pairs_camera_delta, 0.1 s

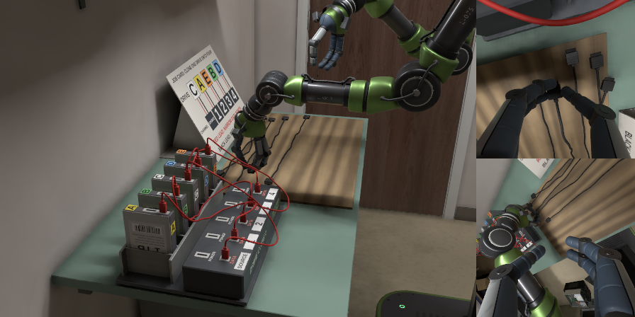R 222 -261 1410, -32 92 23, 71 7 70, 31, tips 0 -25 145, 12 24 147, -12 24 147. L 34 18 1427, 2 93 37, -83 -19 52, 12, tips 0 17 145, 12 -7 147, -12 -18 146. Base. Camera 690, -2 -90 -43

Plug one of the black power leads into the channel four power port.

R: grip=+1 thumb thumb_x=+0 thumb_y=-1 thumb_z=+0 index index_x=+0 index_y=+0 index_z=+1 middle middle_x=+0 middle_y=+0 middle_z=+0 | L: position x=+1 y=-8 z=-3 grip=-12 thumb thumb_x=+0 thumb_y=-1 thumb_z=+2 index index_x=+0 index_y=-1 index_z=-1 middle middle_x=+0 middle_y=+7 middle_z=+3 | base forward=+0 left=+0 turn_left=+0.0
